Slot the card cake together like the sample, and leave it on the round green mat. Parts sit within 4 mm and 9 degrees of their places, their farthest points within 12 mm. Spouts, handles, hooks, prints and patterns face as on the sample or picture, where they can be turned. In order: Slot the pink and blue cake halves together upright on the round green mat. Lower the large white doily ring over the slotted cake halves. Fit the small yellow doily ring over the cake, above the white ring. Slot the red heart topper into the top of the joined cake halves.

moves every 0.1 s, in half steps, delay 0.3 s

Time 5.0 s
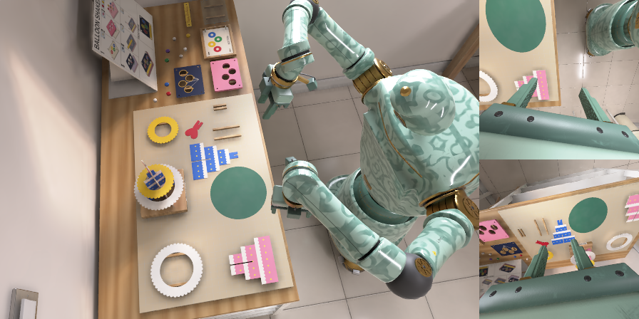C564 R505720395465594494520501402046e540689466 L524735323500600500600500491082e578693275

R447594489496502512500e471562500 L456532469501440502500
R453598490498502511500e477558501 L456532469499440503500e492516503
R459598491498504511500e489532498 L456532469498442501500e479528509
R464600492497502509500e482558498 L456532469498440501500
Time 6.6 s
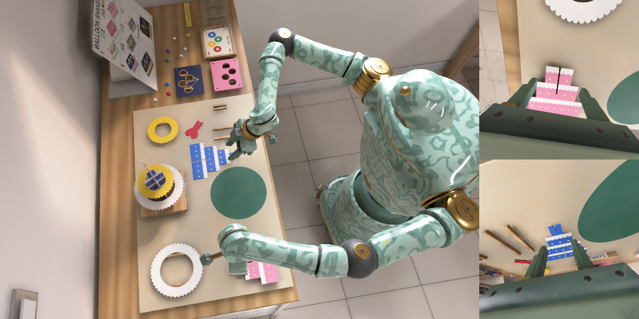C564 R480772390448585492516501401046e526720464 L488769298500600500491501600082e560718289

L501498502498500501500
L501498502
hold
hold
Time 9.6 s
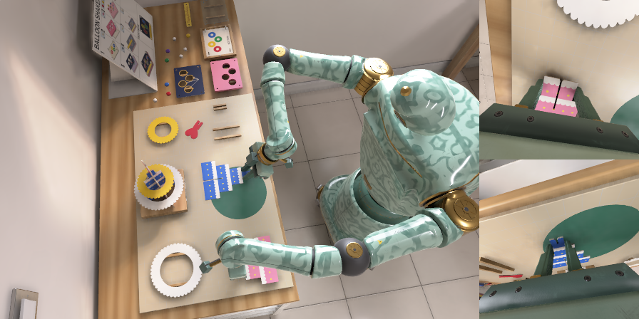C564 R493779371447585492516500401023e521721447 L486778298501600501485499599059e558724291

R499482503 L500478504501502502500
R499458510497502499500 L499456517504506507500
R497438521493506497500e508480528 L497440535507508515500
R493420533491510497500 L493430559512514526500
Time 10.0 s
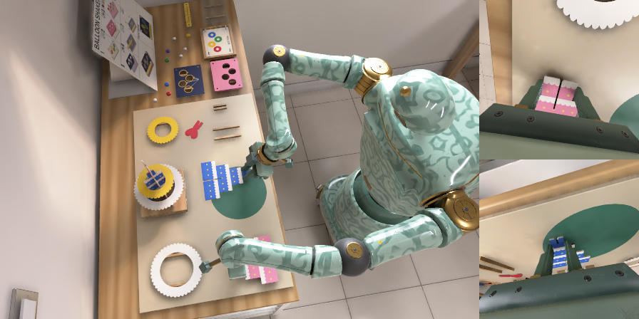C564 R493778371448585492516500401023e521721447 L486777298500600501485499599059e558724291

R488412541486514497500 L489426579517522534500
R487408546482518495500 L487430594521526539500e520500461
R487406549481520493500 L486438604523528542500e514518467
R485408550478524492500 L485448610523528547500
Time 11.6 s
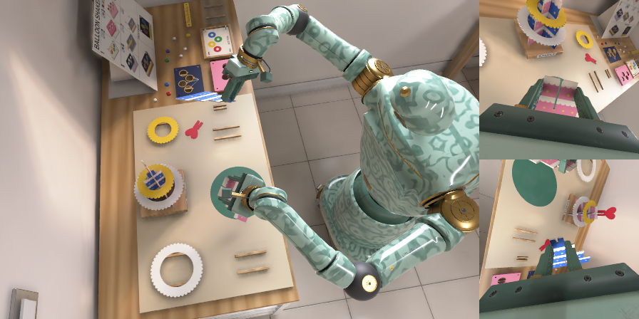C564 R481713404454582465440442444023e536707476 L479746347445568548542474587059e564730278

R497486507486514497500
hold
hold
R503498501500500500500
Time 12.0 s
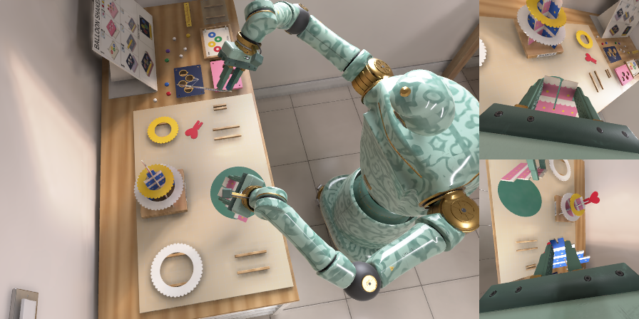C564 R479706407451577459426439471023e537708477 L480746347445568548542474587059e564730278

R503498501
B501501499
B501507497
B502519494
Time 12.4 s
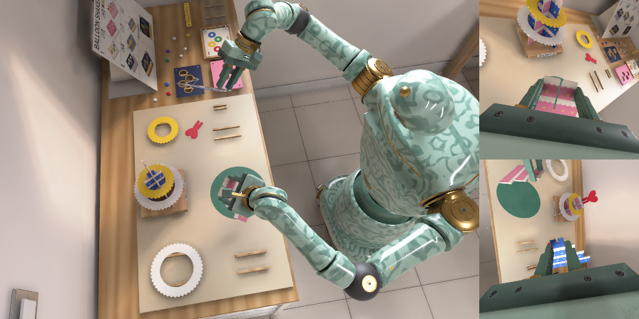C564 R479706407451577459426439473023e537708477 L480746347445568548542474587059e564730278

L502498496 B503533490
B504545487
B504554484
B505560482
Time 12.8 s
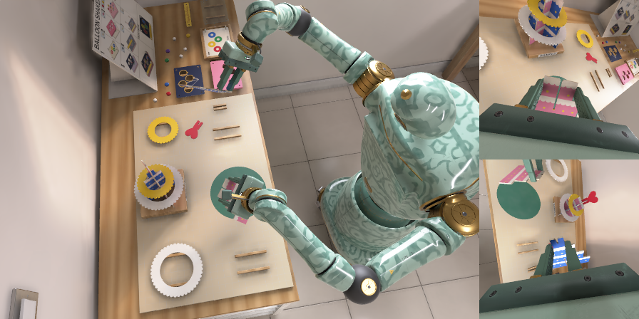C564 R480706405451577459425438475023e538708475 L480746345445568548543474586059e564730275

B506562481
B505560482
B505555483
B504546486
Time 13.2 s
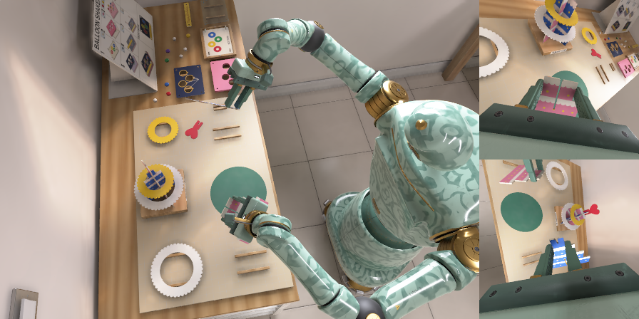C564 R486706389449577462424438478023e547708458 L483746329448568551547474584059e563730257

B503535489
B502522493
hold
hold
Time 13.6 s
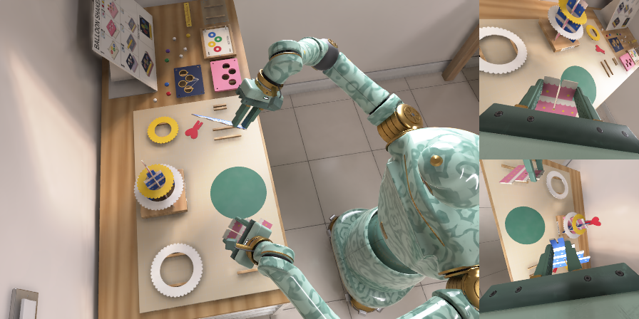C564 R490706374447577465423439481023e555708439 L484746314450568554551473582059e561730238

hold
hold
hold
hold
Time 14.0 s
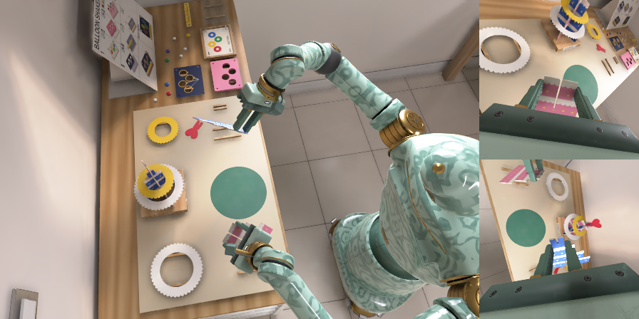C564 R491706372447577465423439482023e556708435 L484746313451568554552474581059e560730233

hold
R501494502494506499500 L503496515504504507500
R499488503486514497500 L503492534509510513500
R494482506475524495500 L502488563515516524500
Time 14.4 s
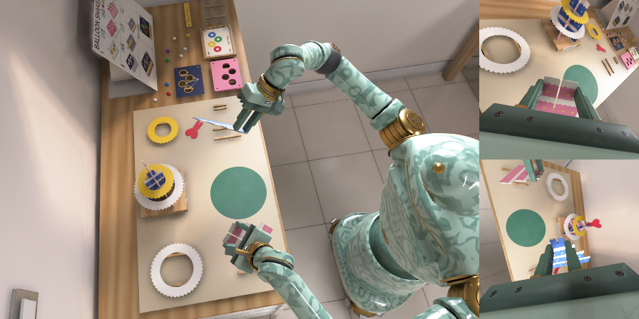C564 R491706372447577465423439482023e556708435 L484746313451568554552474581059e560730233

R494478509467534493500 L502486584522522534500
R494476506462540493500 L505486597526526540500
R494478502460542493500 L509486599528528544500
R493482497459542491500 L510490596527528542500
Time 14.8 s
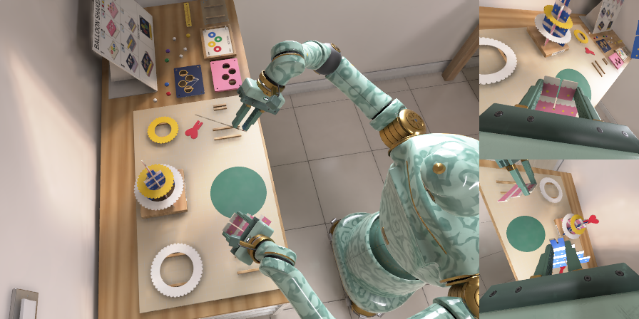C564 R490703373444574462420440501023e556709436 L484744322448557563562475574059e560734235

R494486494459542491500 L510496589525528539500
R495490489460542493500 L509500577523524535500
R496494483460542493500 L509502561520518530500
R500498474459542491500 L507506548515514524500
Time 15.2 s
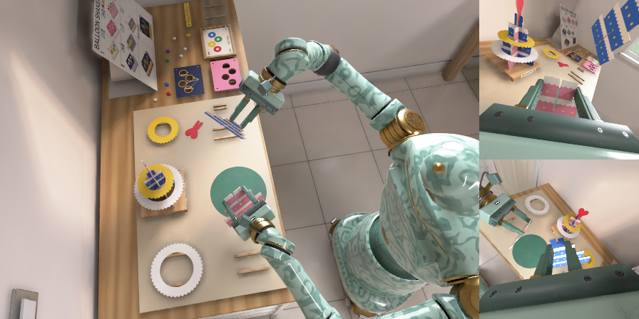C564 R488699373436566460423452542023e556711437 L486742343450528582582484555059e559748243

R502504466460540490500 L505510537513512520500
R502510456464538492500 L505516526510508515500
R504516447465536494500 L504522517505506511500
R506522451472528494500 L503520508
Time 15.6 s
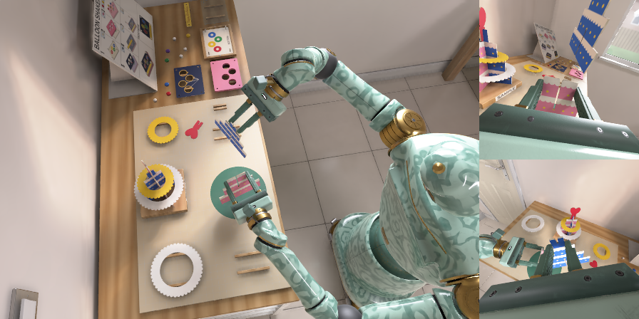C564 R487698368428558462439474575023e555715436 L487743355458507591591495542059e559759255

R506526461480520494500 L502514503
R504522476489510498500 L503506501500500500500
R502514489
R503506498500500500500
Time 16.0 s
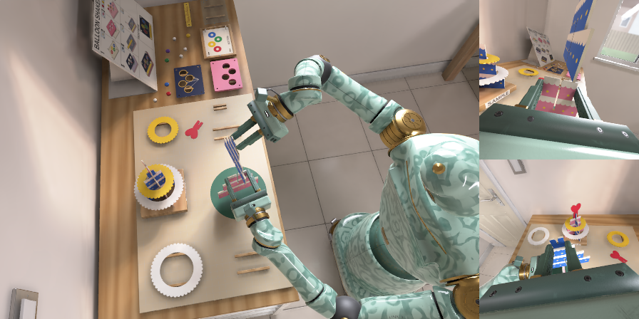C564 R488702358422553467458496591023e551717431 L487748358461501592592500539059e561765261

hold
hold
R500498500
hold
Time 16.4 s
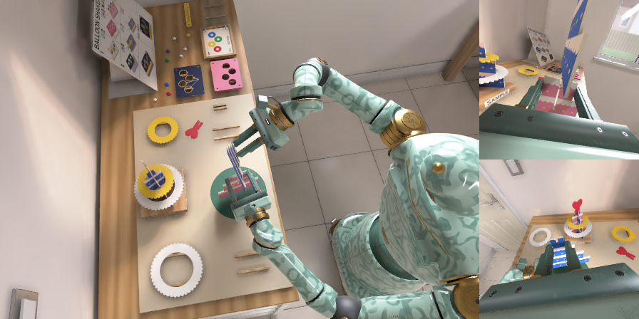C564 R488705356422553467461499592023e549718430 L488748358461501592592500539059e562765261

hold
L503500501
L504500500
R503498498
L502498499
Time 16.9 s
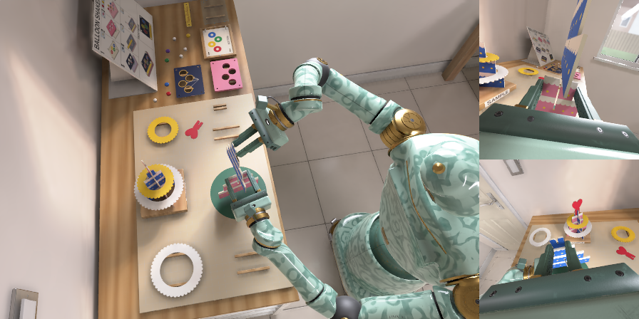C564 R488705356422553467461499592023e549718430 L488748358461501592592500539059e562765261

R503498501
hold
R503504501 L500502500
R502512499497500499500 L499506498
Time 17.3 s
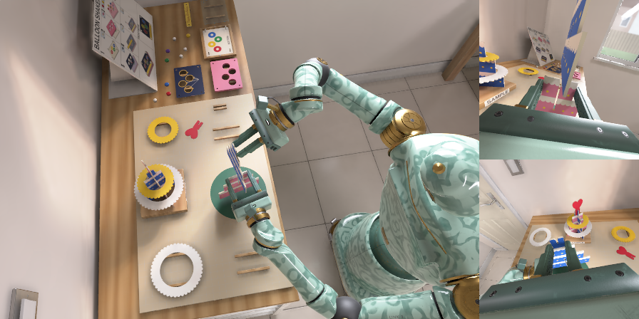C564 R488705356422553467461499592023e549718430 L488748358461501592592500539059e562766260

R500518500 L499510498
R500518500 L501508497
R503512501 L501506497
hold
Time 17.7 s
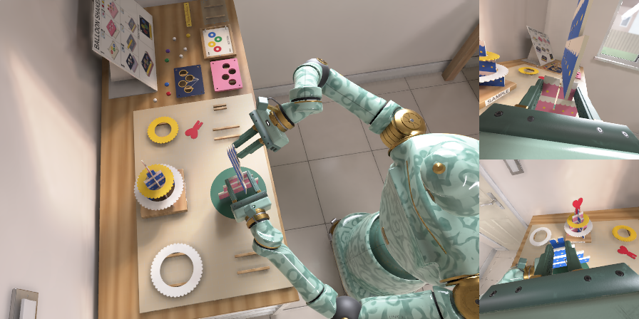C564 R489707356422553467461500592023e549719430 L488749358461501592592500539059e562766261

R500500500 L500504500500500500500
hold
hold
hold
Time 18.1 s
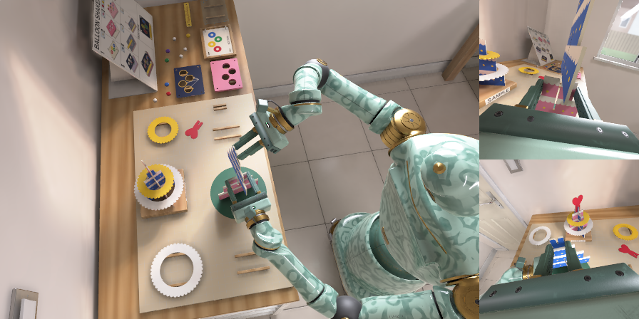C564 R489709356422553467461500592023e550721431 L488750358461500592592500539059e562767261

hold
R503502501
R503508501
R502522499
R502538499
R500556500
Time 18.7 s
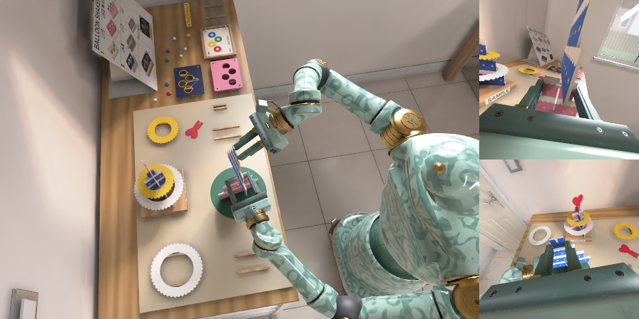C564 R489710356422553466461500592023e550721431 L488750358461500592592500539059e562767261

R498570501500500500500
R498570501
R498558501
R500542500
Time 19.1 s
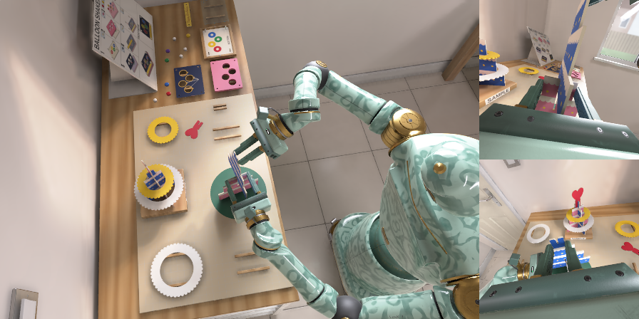C564 R489719356421552466461500592023e551726433 L488750358461499592592500539059e563767261

R500526500
R500514500
hold
hold
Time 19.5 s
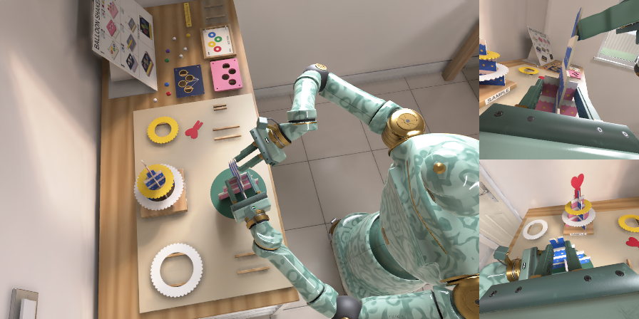C564 R489729356421551466460500592023e552732436 L488750358461500592592500539059e562767261

hold
R500512500
R498524501
R498538501
R498548501500500500500
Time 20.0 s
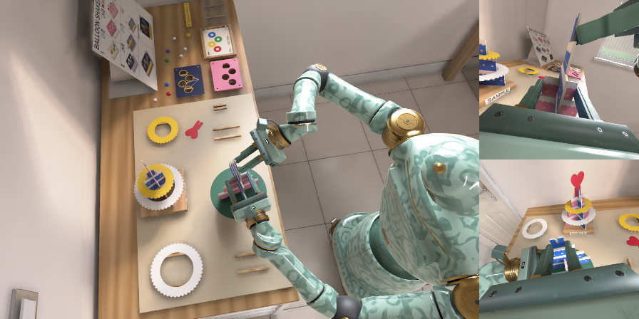C564 R489730356421552466460500592023e553733436 L488750358461499592592500539059e562767261

R498552501
R498554501
R498548501501500497500
R498540501
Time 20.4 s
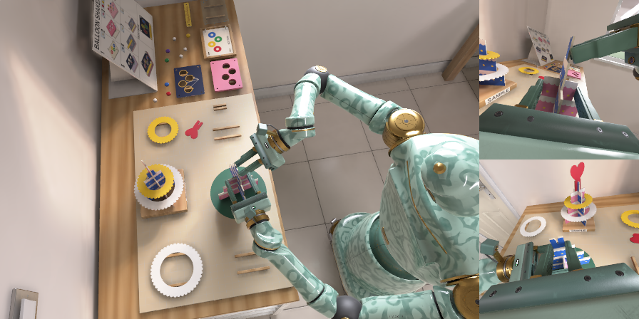C564 R489737356421551466460500592023e554736437 L488750358461500592592500539059e562767261

R498530501
R498520501
R498510501
R500506500
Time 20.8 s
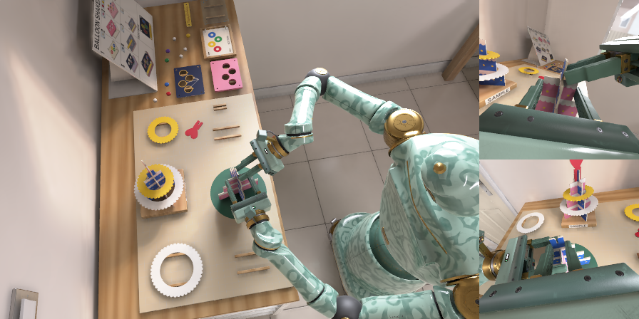C564 R489745356421550465460500592023e556741439 L488750358461500592592500539059e562767261

R500504500
hold
hold
R500504500501500497517 L500504500500500500517
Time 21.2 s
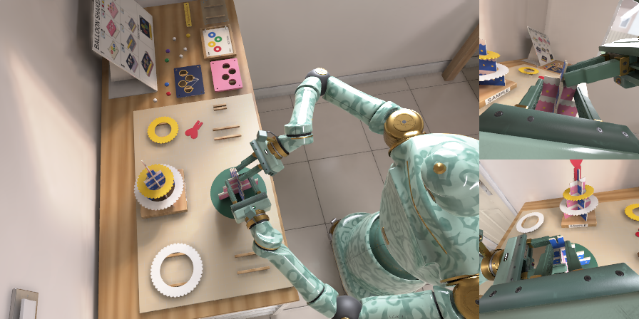C564 R489745356421550465460500592023e556741439 L488750358461500592592500539059e562767261

hold
R497500499
hold
R506494501 L506496494
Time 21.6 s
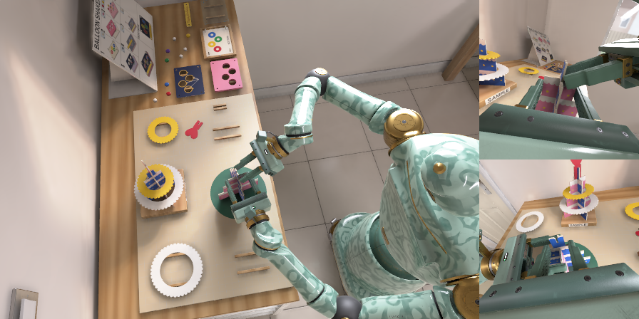C564 R489745356421551465460500592040e556741439 L488750358461500592592500539072e563767261

R513490506 L509496485
R523474509 L514496467497500499500
R528452510 L518492448493500497500
R524430508 L520490428488498493500
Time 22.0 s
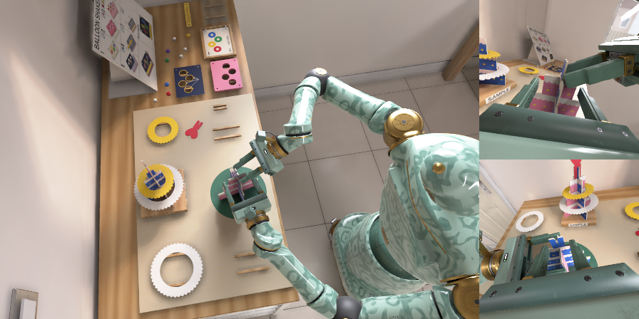C564 R489745356422552466460500592040e556741439 L488750357461500592592500539076e563768261

R515416505 L517494413478496488500
R508422502500500500500 L517502401468494483500
R503446501 L515512390461494480500
R502470499 L513524384457492478500
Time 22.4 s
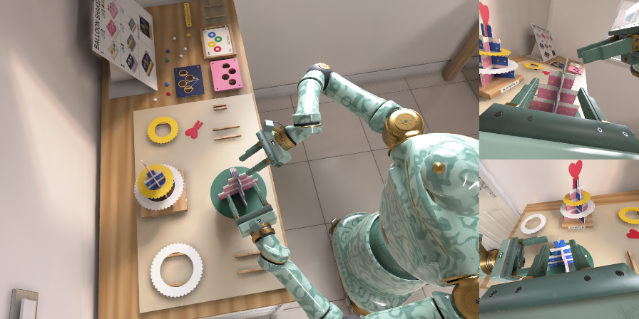C564 R494733358421551466460500592040e557736440 L491749344460507591592499540076e564766248

L513532384457492478500
L516538385457492478500
R501500502 L516546385456494476500
L515552390459494477500
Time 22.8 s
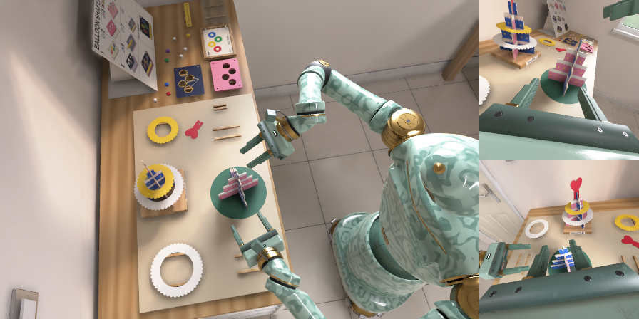C564 R494723358421551466460500592040e554730438 L494753321458538582589498546076e566752228

L512560401463494479500
L510554424469494485500
L507538452479496490500
L504520476488498493500
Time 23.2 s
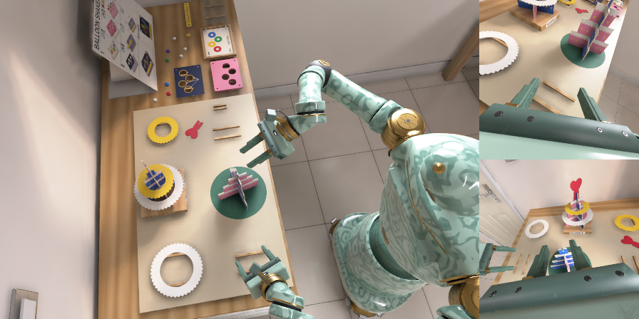C564 R494723358421551466460500592040e554730438 L497763298463567565586499551076e572741217

L503508491
hold
hold
hold
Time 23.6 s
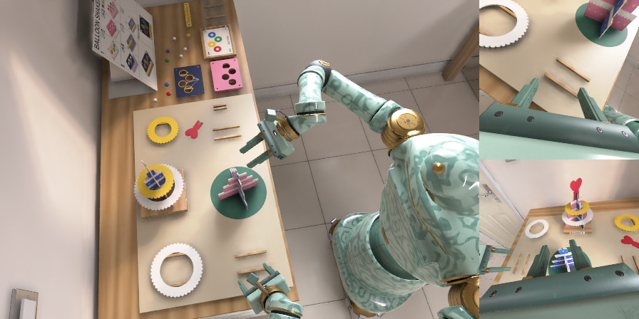C564 R494723358421551466460500592040e554730438 L498770289466577555585499553076e573738214

hold
B502499500
B505498500
B507496500
B509495500
B511494500
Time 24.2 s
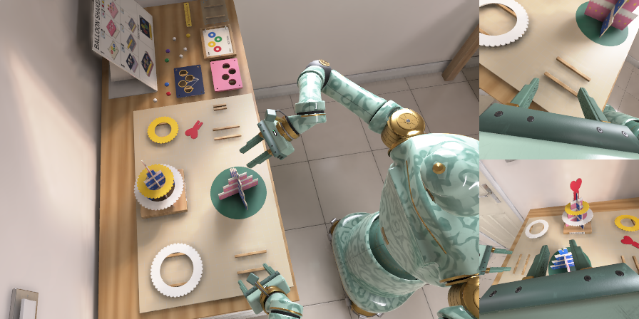C564 R494723358421551466460500592040e554730438 L498770289466577554585499553076e573738214

B514494499
B516493499
B517492499
B518491500
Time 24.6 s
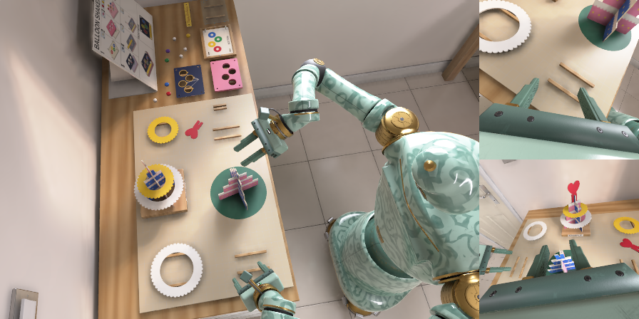C564 R489723360421551466460500592040e550730439 L493771290467577554585499553076e569738215

B519490500
B520490499
B521490499
B522489499
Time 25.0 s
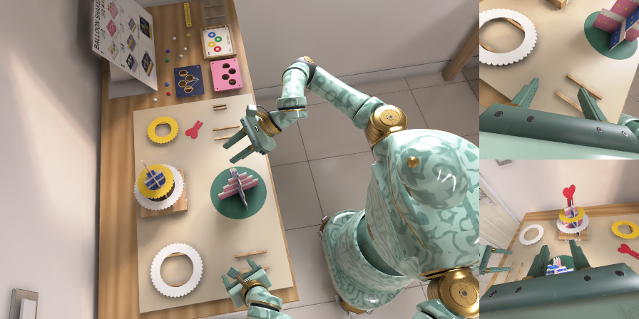C564 R481723362421551466460500592040e543730442 L485771293467577554585499553076e561738217

B522489499
B521490499
B521490499
L502498499 B520490500
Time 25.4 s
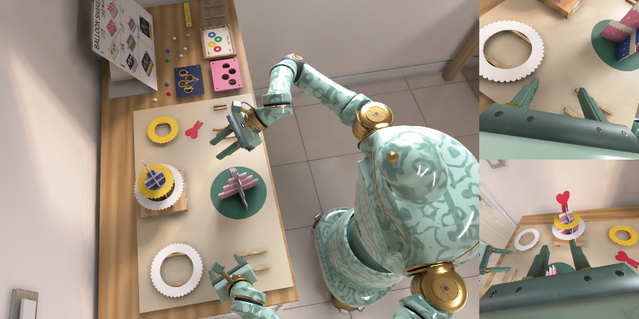C564 R471723366421551466461500592040e533730445 L475771296467577555585499553076e551738221

B519490500
B518491499
B517492499
B515493499
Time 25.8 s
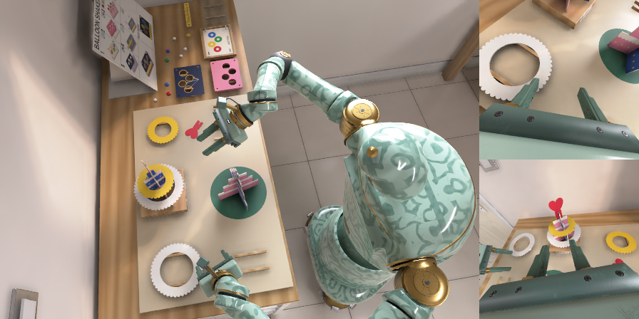C564 R462723369421551466461500592040e524730448 L466771299467577555585499552076e541738224

B513494500
B511495500
B509496500
B506497500
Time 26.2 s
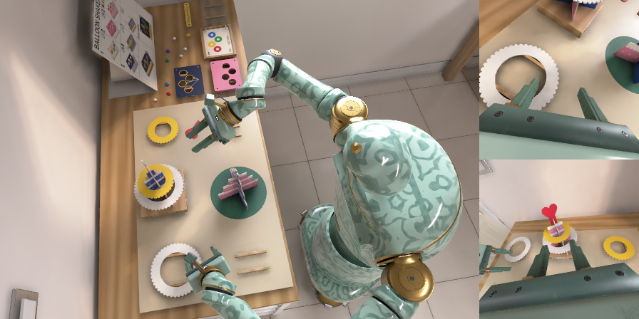C564 R455723371421551467461500592040e516730451 L458771302467577555585499552076e533738226

B504498500
hold
hold
hold
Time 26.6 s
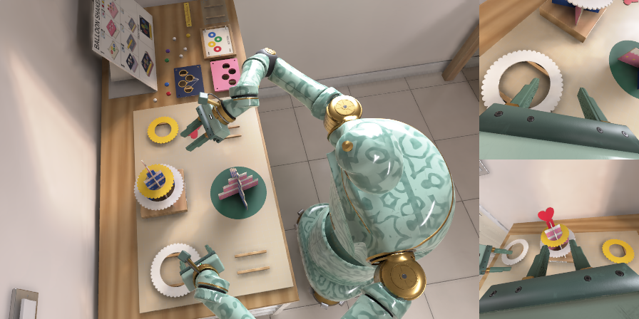C564 R451723372421551467461500592040e512730452 L455771303467577555585499552076e529738227

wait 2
L497514502498500501470
L495528503499502503500
L498530504
L499522503
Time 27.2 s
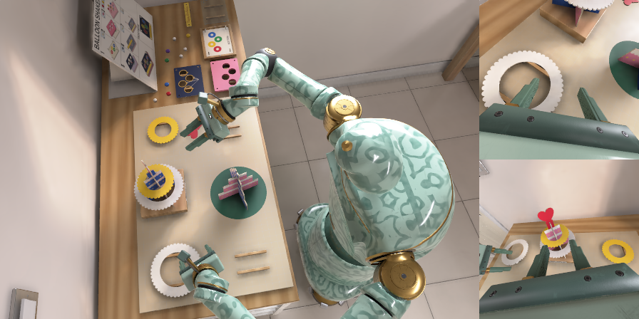C564 R451723373421551467461500592040e512730452 L454771303467577555585499552076e529738228

L501512502
hold
hold
hold
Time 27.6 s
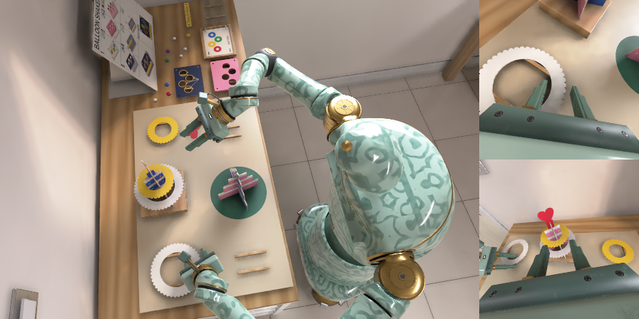C564 R451723373421551467461500592040e512730452 L454776304467577555586500551046e529741228

R502498499500500500503 L502498499500500500460
L502498499500500500460
L500498500500500500473
R501500502
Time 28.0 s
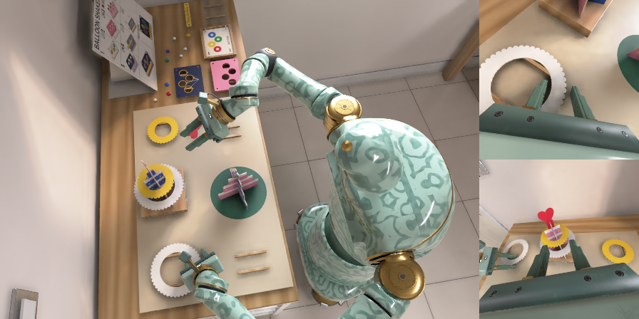C564 R451723373421551467461500592040e512730452 L454777304467577555586500551041e529741228

R499506506502498499500 L501494502
R496518512507492496500 L503486501
R487534525514486489500 L507470507500502500500
R479552537521478481500 L516450518500504500500
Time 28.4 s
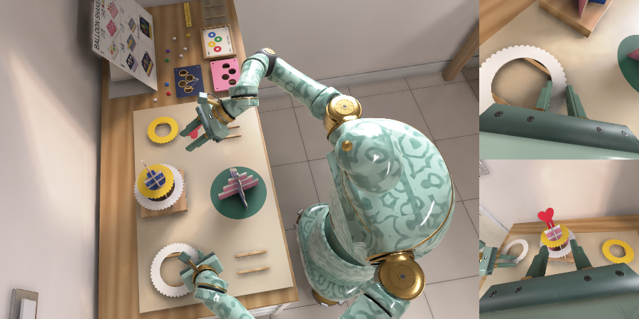C564 R451723373421552466461500592043e512730452 L453777304467577555586500551027e529741228

R473560546528470477500 L530434531500510500500
R473558551529468474500 L541424545500516500500
R474550552529470474500 L552424555500518500500
R474548552530470476500 L559426562500520500500
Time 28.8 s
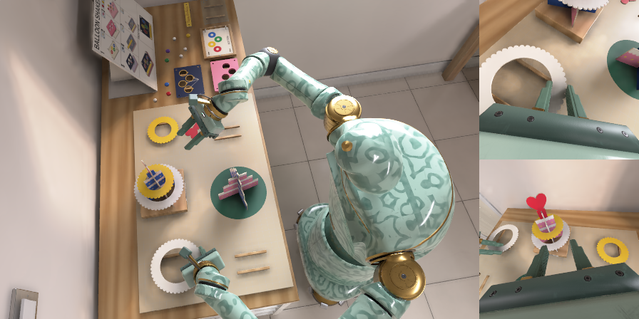C564 R447733379432564464449493586043e514732454 L456769306468577556587501550027e528738228

R473546551530468476500 L561430565500522500500
R475544550530468476500 L562432567500524500500
R474544552530470476500 L562436567502524499500
R474546552531470478500 L566440569501524497500
